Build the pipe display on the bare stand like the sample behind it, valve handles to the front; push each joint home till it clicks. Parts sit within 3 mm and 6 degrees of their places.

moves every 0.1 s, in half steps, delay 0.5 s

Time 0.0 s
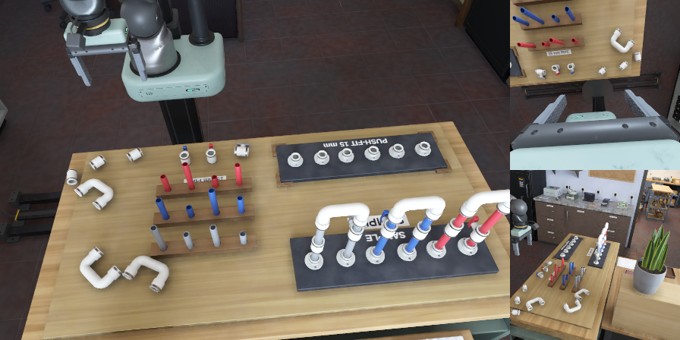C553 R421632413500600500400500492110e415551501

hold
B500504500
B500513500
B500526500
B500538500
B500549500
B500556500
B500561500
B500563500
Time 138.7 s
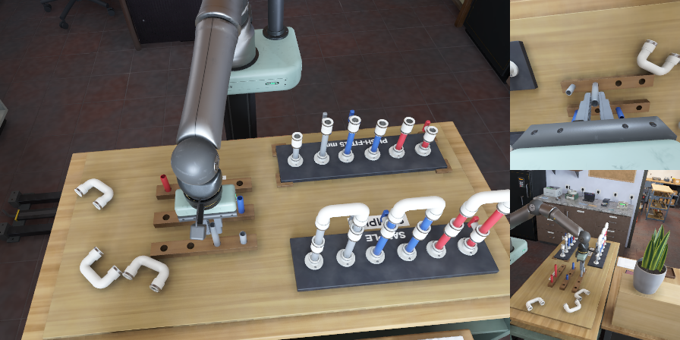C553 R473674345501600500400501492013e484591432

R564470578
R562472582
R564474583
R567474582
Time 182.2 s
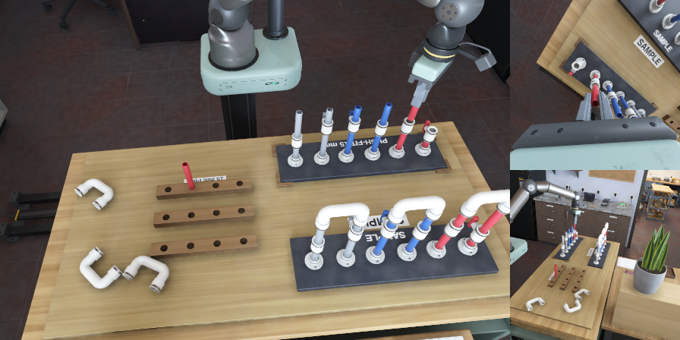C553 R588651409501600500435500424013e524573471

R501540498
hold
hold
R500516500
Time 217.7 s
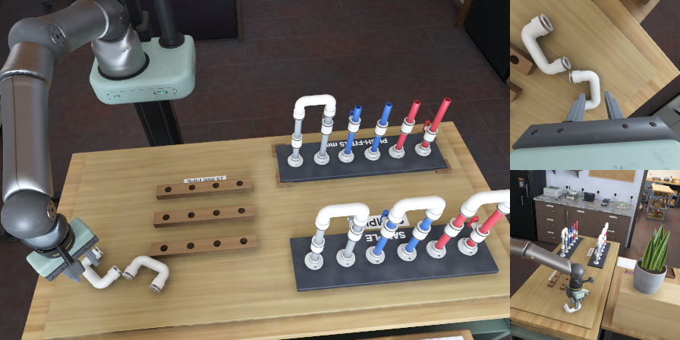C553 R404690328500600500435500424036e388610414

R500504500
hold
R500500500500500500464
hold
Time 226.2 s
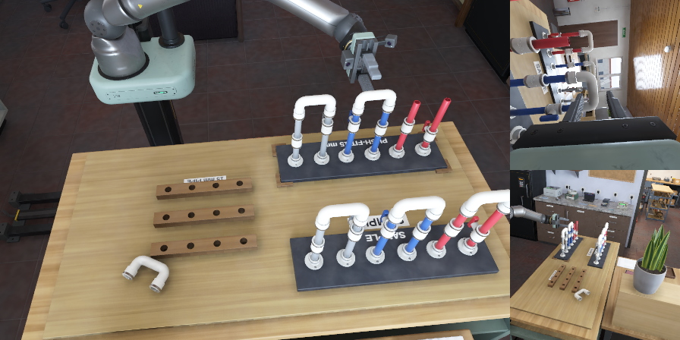C553 R562641414509499400500400501041e474609486

R423488442523498520500
R414498437522496519500
R412504436523496517500
R411506438523496517500
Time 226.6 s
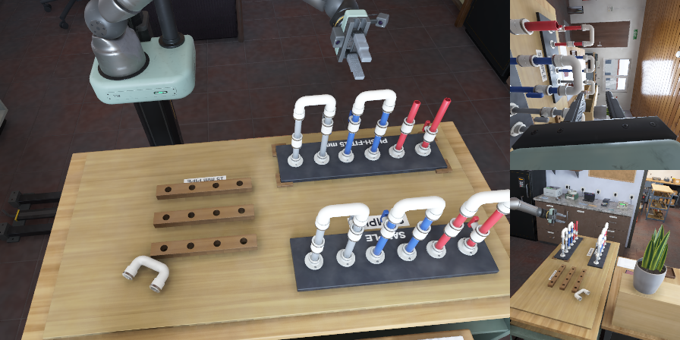C553 R551629413509514401512402487040e462589485

R414508437523494517500
R412506436524494518500
R412504436524494518500
R413506439524492515500
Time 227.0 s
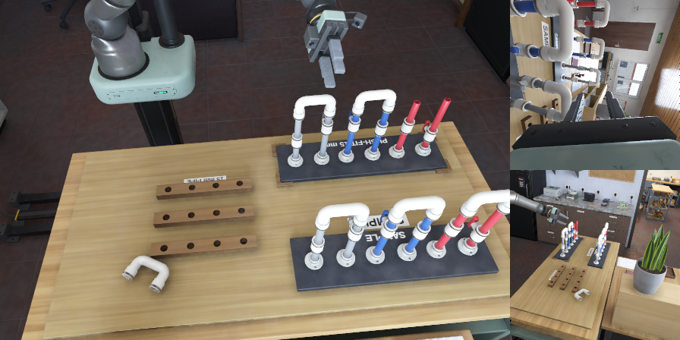C553 R533628400509532406526408471040e447575479

R413506439524490515500
R411504438523490517500
R413504439524490515500
R413506439524490515500
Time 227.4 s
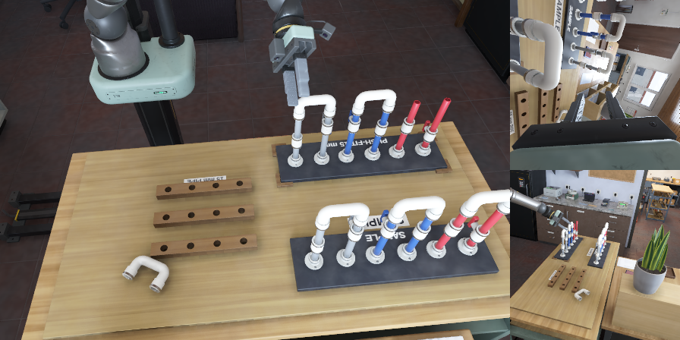C553 R513629387508549413539418457040e433567474

R411504438522490514500
R413504439522488514500
R415504440523486512500
R413504439525486513500
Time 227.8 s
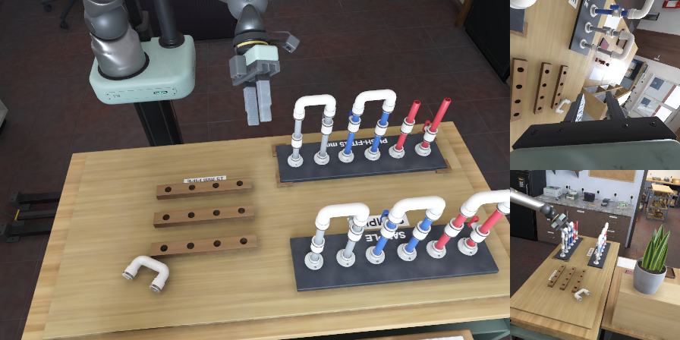C553 R494631373507565424551432447040e421563469

R412506440525486513500
R414508441523486512500
R419520444523486512500
R428536452524486511500
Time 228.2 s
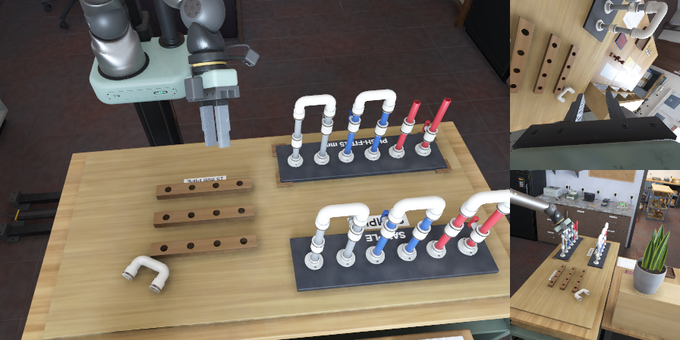C553 R474631360506577437562447442040e411564461

R436558458523486508500
R446576466523484508500
R451590469523484508500
R455596471523484508500
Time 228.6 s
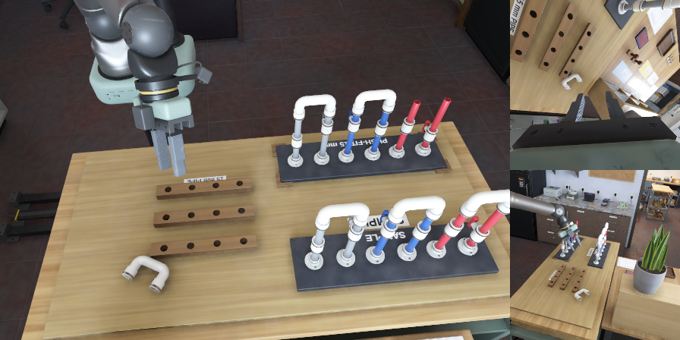C553 R455634348504588453572464440040e403568450

R454596472523484508500
R455594473522484505500
R455594473522486505500
R457592474522486505500
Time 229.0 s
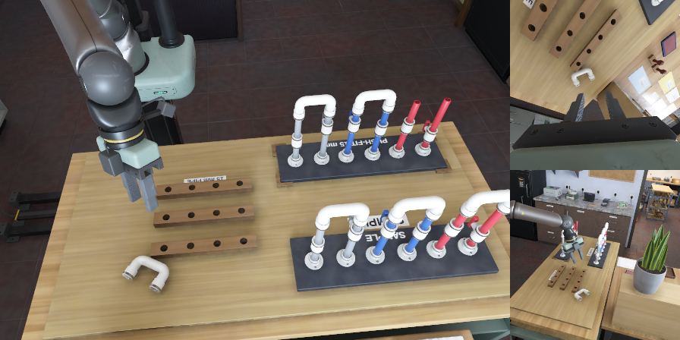C553 R443649340503595470580480444040e398579436

R464584478519486503500
R471572482515490501500
R481552489510494503500
R492532493
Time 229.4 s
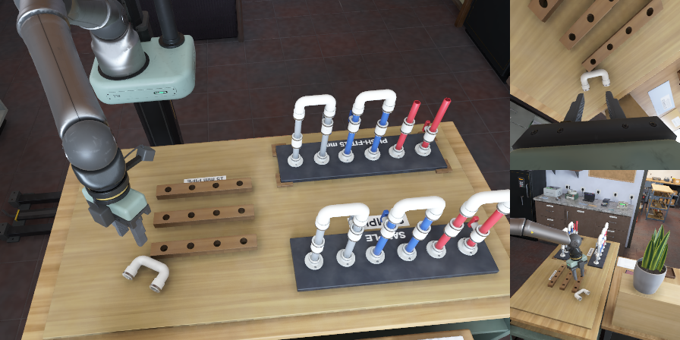C553 R432670334502599488587493452040e396595422

R498514499500498500500
hold
hold
hold
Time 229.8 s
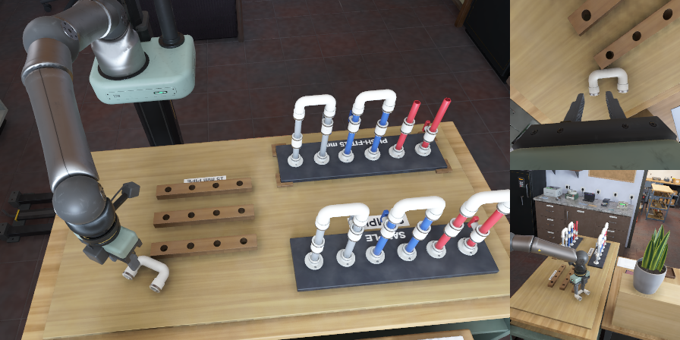C553 R426686330500600500591500459040e396611414

hold
hold
R499510497
R499520497
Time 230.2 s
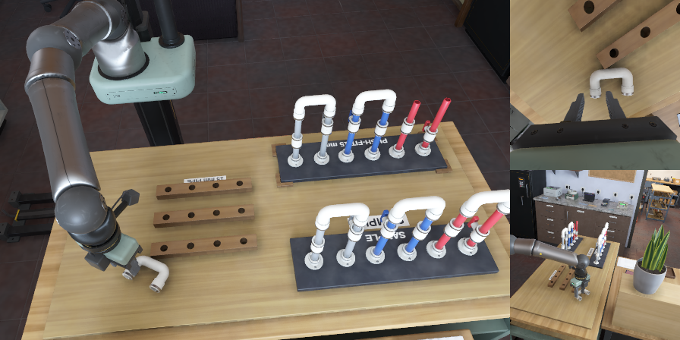C553 R426688330500600500591500459040e396612414

R501534498
R501540498
R501534498
R500524500
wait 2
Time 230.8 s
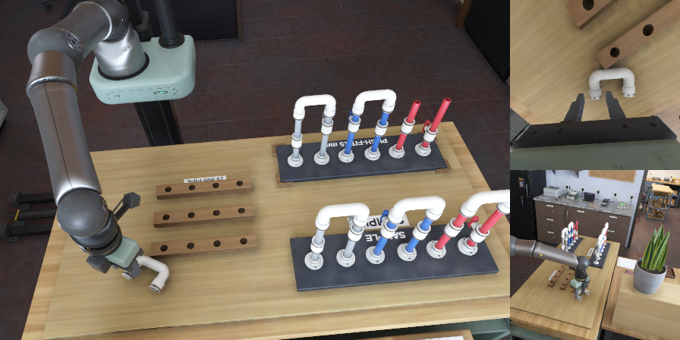C553 R426692330500600500591500459040e396614413

hold
R500500500500500500460
hold
hold
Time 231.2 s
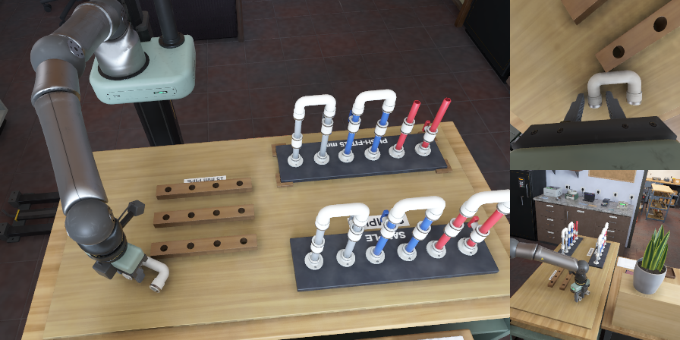C553 R426698329500600500591500459040e396617412

hold
hold
hold
R499490502
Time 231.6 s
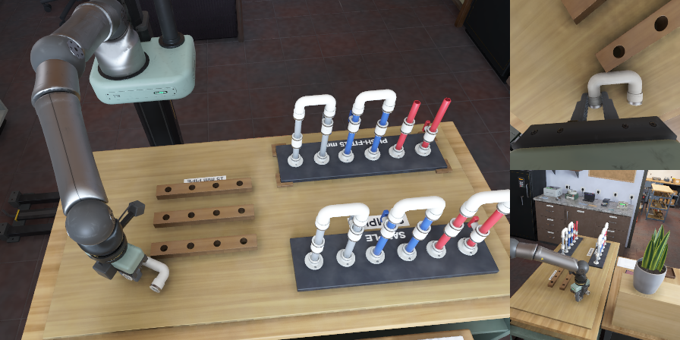C553 R426698329500600500591500459024e396617412

R494478506502502501500
R486468522500504500500
R476466539500506500500e460434524
R463472568503510499500e448416537
R452484588503512499500
R438492592500516500500
R436494595501516498500
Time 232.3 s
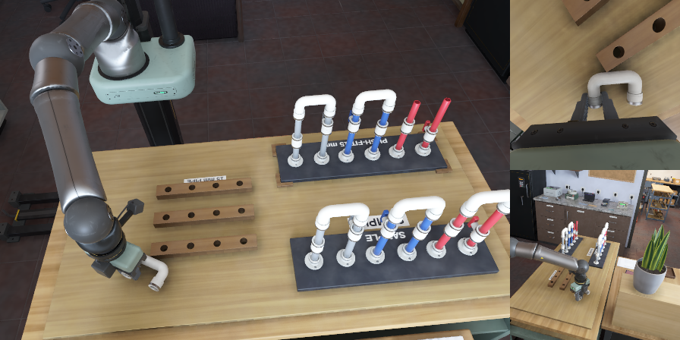C553 R425695330500600500591500458024e394612414

R438496596503516499500
R440498593502516501500
R443500587502516501500
R449506577500514500500
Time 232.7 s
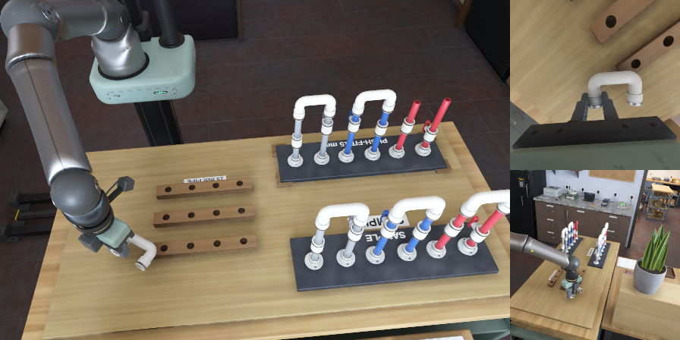C553 R418690343500600500588500452024e386598420

R462514557500510500500
R478520536502506501500
R489520517
R495516504
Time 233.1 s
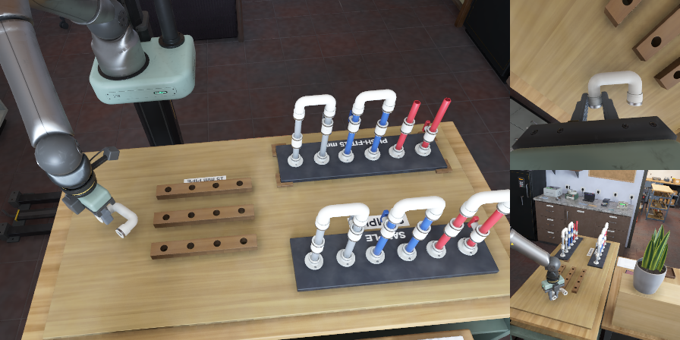C553 R403689366500600500580500440024e376578437

hold
R501502498
hold
hold
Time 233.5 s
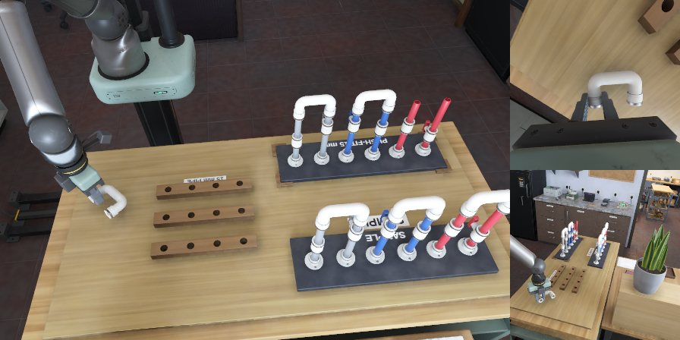C553 R396693377499600500576501435024e374575441

hold
R502506501499500497500
R502512501
R499514502
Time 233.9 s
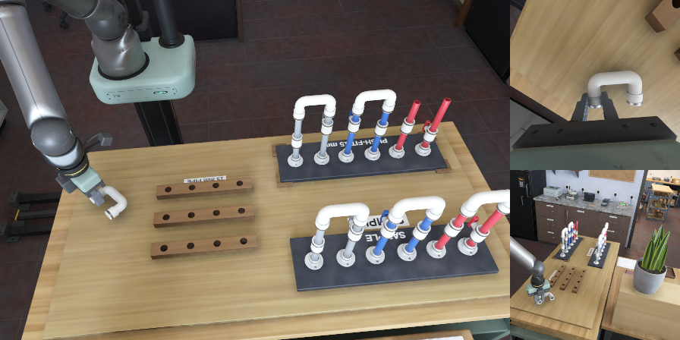C553 R395694377499600500576501435024e374575441

R500512500
R502508501
hold
hold
hold
